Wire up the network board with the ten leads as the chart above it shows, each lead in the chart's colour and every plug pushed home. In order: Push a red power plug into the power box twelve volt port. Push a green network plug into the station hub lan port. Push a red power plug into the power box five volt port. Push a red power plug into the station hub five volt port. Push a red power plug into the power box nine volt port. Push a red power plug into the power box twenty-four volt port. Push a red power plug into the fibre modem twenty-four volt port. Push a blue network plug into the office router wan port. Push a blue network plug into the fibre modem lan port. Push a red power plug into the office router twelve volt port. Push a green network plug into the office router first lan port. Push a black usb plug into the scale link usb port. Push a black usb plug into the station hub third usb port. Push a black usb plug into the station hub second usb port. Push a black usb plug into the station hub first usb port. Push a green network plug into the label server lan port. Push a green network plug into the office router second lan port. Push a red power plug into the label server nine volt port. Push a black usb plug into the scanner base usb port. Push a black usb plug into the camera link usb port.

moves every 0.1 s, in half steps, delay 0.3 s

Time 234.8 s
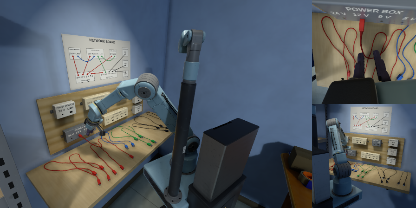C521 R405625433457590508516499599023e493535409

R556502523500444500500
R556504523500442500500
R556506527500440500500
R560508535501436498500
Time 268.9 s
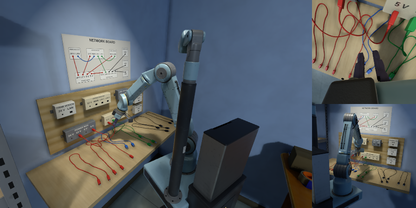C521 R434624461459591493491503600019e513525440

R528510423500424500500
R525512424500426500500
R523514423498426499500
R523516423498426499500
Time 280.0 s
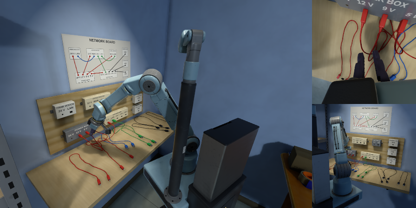C521 R409625429457590500498499600019e498531417

R540510435498424499500
R539514435501424498500
R538516437501424498500
R536520436498422499500
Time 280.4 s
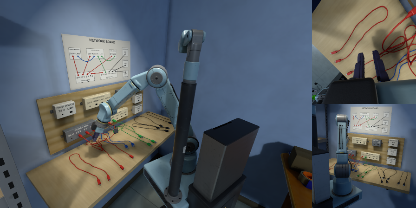C521 R419626415464590476442499582019e501529426

R535524438498424499500
R533528439501424498500
R530532441501424498500
R527538446498424499500e451534496
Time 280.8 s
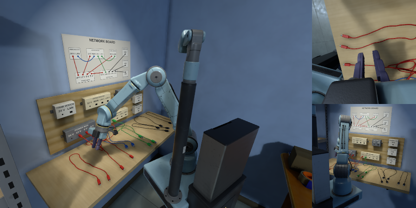C521 R427630401484591461407499536019e497532430

R525544451498426499500
R520546460500432500500
R513548473500444500500
R508544484500462500500
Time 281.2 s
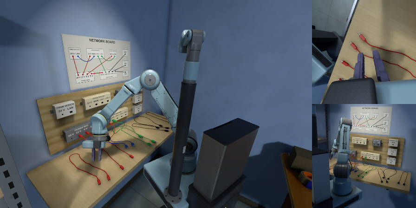C521 R434637388509591459402500478019e487539429

R503538491500478500500
R503524497500490500500
R500512500
hold
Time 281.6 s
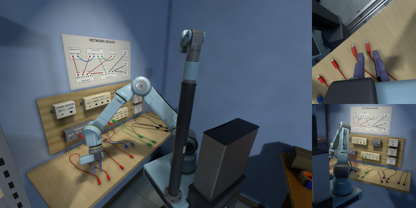C521 R436647383524591465417500444019e478547428

R500500500
hold
hold
R500506500
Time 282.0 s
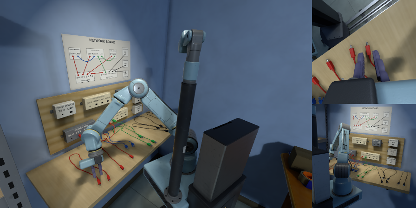C521 R436650382524591466419500442019e477547428

R500514500
R501526498
R501534498
R500534500
R500528500
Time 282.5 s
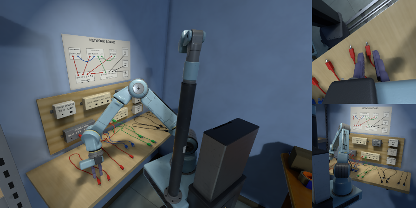C521 R436652382524591466419500442019e476549428

R498518499
R500510500500500500481
hold
hold
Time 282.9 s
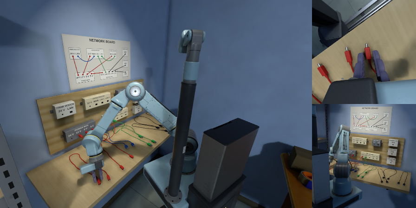C521 R437659382525591465419500442019e472553428

hold
hold
hold
hold
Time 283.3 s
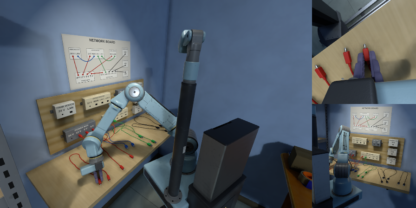C521 R437660382525591465419500442011e472553429

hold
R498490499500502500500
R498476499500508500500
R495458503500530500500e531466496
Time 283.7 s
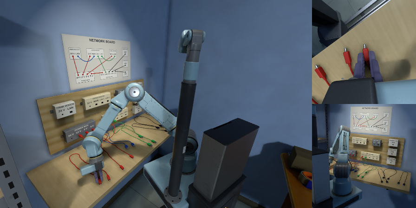C521 R437659382524591465419500442011e472553428

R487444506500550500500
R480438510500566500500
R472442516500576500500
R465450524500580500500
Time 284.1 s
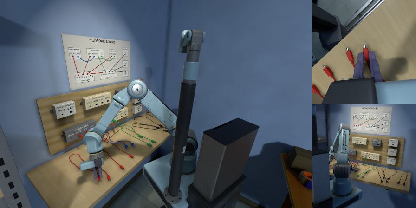C521 R435651383516591461408500461012e479546428

R459456528500578500500
R451464534500578500500
R448472537500578500500
R447478539500580500500e518488460
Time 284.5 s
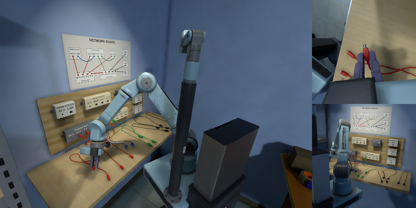C521 R427639388492591458402500519011e489537427

R446484543500580500500e511494449
R444488542502578501500e501500446
R443492544502580501500e493508439
R443496544500580500500e489518427
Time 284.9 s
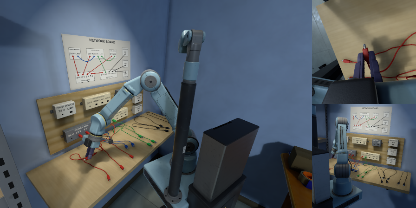C521 R416634396470590470431501572011e493534419

R443498544500580500500e482530416
R445502545503578499500e473540411
R448502544503578499500e467552409
R448504542501576498500e461564413
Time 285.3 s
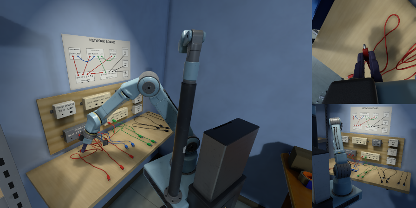C521 R403633406458590493485501599011e491538404

R449504540500566500500
R449506540502552501500
R452506537502536501500
R461506529500520500500
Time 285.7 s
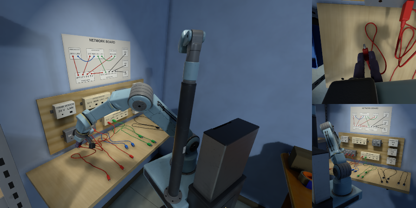C521 R392633416461591516539501592011e482550387

R470504521
R483502513
R492500506500500500500
hold
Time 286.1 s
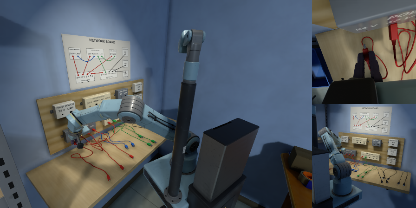C521 R383634422465591523555500583011e474560386

hold
hold
hold
hold
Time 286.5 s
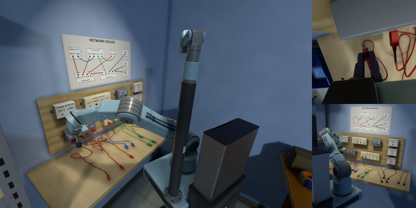C521 R382634423465591523555500583011e473561387

R501500504
R503498509
R503496509
R503496509
R501496509498500499500
R497496509
